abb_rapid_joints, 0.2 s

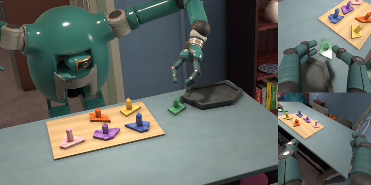R joints -65 55 89 143 160 -23 12, 347 -364 226, 84 44 -31, 53 -79 31, 126, tips 0 -75 146, 12 74 147, -12 74 147. L joints 105 108 -84 102 -38 41 -144, 564 346 110, 48 -58 -65, -76 -65 1, 36, tips 0 27 145, 12 -26 146, -12 -26 147. Torso joints 359. Base. Camera 2001 -224 799, -87 24 -43, 30 95 -9
T_ROB_R: MoveAbsJ [-65.2,55.3,89.3,143.0,159.5,-22.6,12.1], vmax, fine, tool0;
T_ROB_R: g_MoveTo 126.1;
T_ROB_R: Set_thumb [0.0,-74.9,145.6];
T_ROB_R: Set_index [11.5,73.7,146.7];
T_ROB_R: Set_middle [-11.5,73.7,146.7];
T_ROB_L: MoveAbsJ [104.7,108.1,-84.0,102.1,-37.7,41.2,-143.6], vmax, fine, tool0;
T_ROB_L: g_MoveTo 36.2;
T_ROB_L: Set_thumb [0.0,27.2,145.2];
T_ROB_L: Set_index [11.5,-26.0,146.4];
T_ROB_L: Set_middle [-11.5,-26.2,146.7];
Set_torso [359.0];
Set_base [0.0,0.0,0.0];

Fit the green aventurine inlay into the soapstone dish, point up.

T_ROB_R: Set_index [11.5,73.6,146.8];
T_ROB_R: Set_middle [-11.5,73.6,146.8];
T_ROB_L: MoveAbsJ [103.1,106.5,-84.4,101.9,-35.5,41.1,-148.3], vmax, fine, tool0;
T_ROB_L: g_MoveTo 36.5;
T_ROB_L: Set_thumb [0.0,27.1,145.0];
T_ROB_L: Set_index [11.5,-26.7,146.5];
T_ROB_L: Set_middle [-11.5,-26.6,146.6];
